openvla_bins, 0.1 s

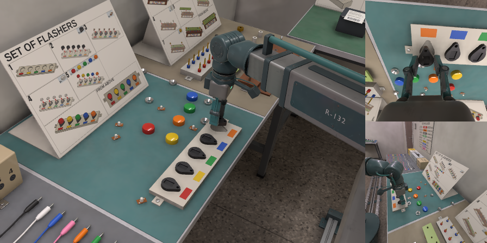R 100 -16 1168, -7 77 63, -41 56 -72, 37. Camera 771, 6 -77 -63

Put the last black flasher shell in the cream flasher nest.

128 128 128 127 130 128 71
